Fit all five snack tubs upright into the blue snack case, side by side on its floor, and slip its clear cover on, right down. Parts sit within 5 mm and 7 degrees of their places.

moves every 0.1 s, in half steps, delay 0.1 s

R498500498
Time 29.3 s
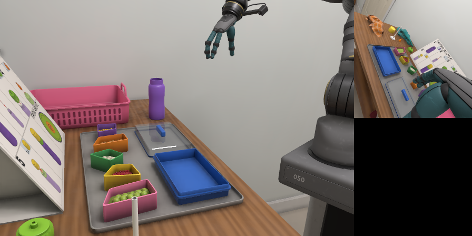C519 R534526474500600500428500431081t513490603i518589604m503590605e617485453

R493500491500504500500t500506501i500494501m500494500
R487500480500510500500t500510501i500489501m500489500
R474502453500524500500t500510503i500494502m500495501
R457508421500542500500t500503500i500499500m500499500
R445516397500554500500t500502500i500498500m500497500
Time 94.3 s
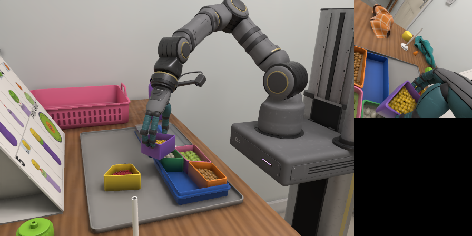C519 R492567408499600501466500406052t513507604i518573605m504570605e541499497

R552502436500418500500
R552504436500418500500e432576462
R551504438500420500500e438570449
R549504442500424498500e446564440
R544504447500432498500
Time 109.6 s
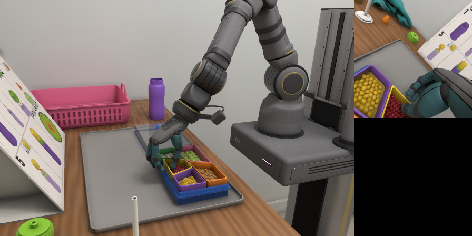C519 R497579400505600503405506469014t513526604i518553605m503553605e553485463

R497462518t500495500i500505500m500505500
R493464537
R491470574498498502500
R488472603
R486480625497498504500
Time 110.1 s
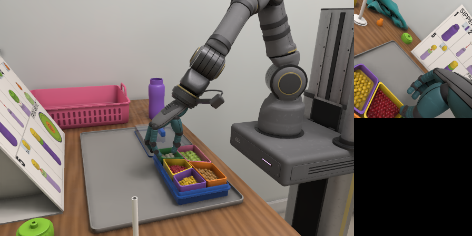C519 R496572407505600502405505468024t512522604i518558605m503558605e559482467

R485484631
R483492633500498502500
R483496635499498504500
R480498637
R483498635497498506500
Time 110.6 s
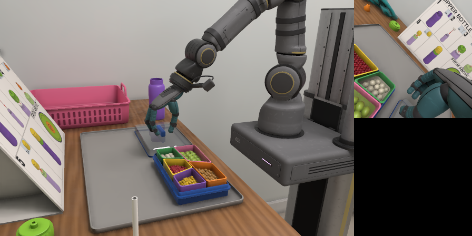C519 R493570433503600501406503467024t512521604i518558605m503558605e575478467

R484500627
R486502615
R488506591500498502500
R493508564500498502500
R496508536
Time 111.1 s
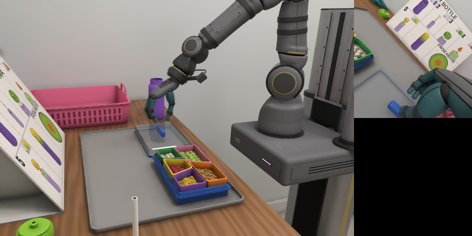C519 R490570456501600499406500467024t512521604i518558605m503558605e578478469

hold
hold
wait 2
R498508500
R498518500
R498530500502500500500
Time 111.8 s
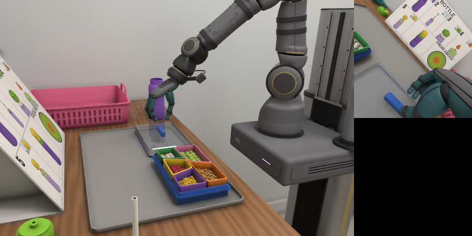C519 R490571459500600500406500466024t512521604i518558605m503558605e577478470

R498538500
R498538500
R498534500
R500526500
R500518500
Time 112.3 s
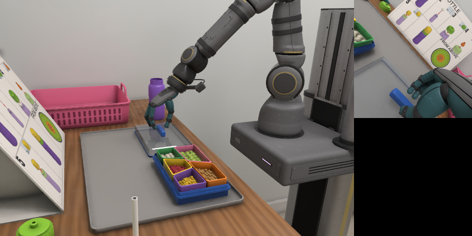C519 R490578459500600500406500466024t512521604i518558605m503558605e572479472

hold
hold
hold
Rt500503500i500498500m500498500
Rt500505500i500496500m500496500
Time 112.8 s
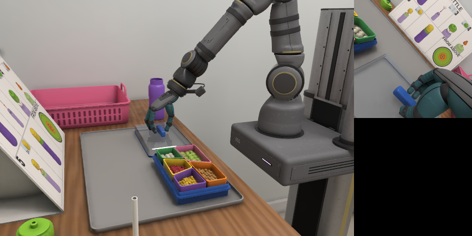C519 R490580459500600500406500466024t512521604i518558605m503558605e570479473

Rm500496500
Rt500504500i500496500m500495500
Rt500503500i500496500m500495500
Rt500503500i500496500m500495500
Rt500503500i500496500m500499500
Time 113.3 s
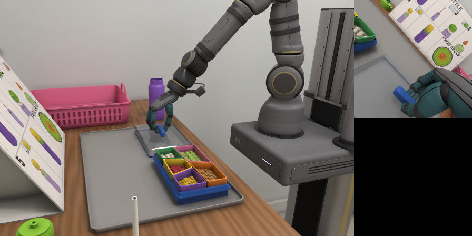C519 R490580459500600500406500466013t513527604i518552605m503552605e570479473

Rt500499500i500496500m500501500
Rt500503499i500499499m500498499
Rt501507498i500497499m500496499
Rt501511497i500496498
R498492500t501510497
R498482500i499495498
R498464500m501496498
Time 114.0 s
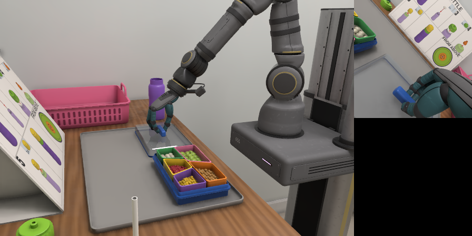C519 R490579459500600500406500466010t513528604i518551605m503551606e571479472

R500450500
R500442500i500494498
R500442498
R504454489
R509466471
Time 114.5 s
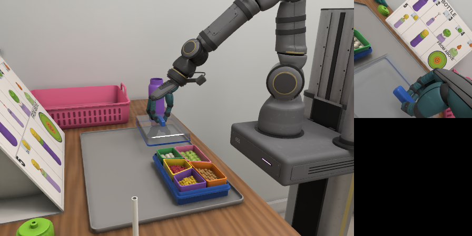C519 R490571459500600500406500466010t513528604i518551605m504550605e577478470

R521480439
R532486410
R540492387
R543494380e539506462
R544496378e536508458
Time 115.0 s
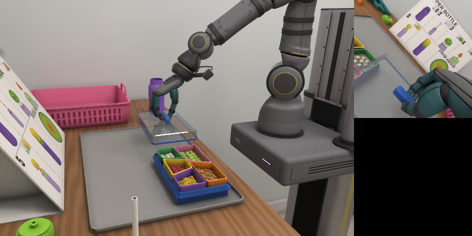C519 R495566444500600501406500466010t513528604i518551605m504551605e586478465

R544498378e533510453
R542500375498498500500e529514450
R542502375
R541504383
R537506395
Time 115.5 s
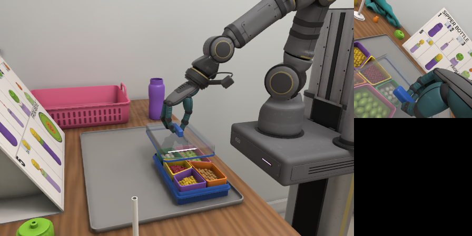C519 R503565422499600501406500466010t513528604i518551605m504551605e591480456

R528510420
R520512445
R511510470
hold
hold
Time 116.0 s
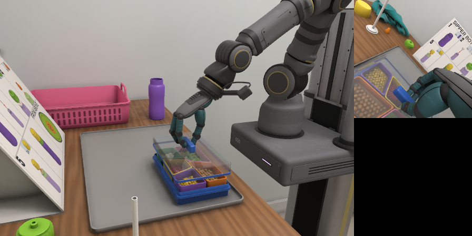C519 R509567406500600500406500465010t513528604i518551605m504551605e595484448

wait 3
R498500502
hold
R496500501
hold
hold
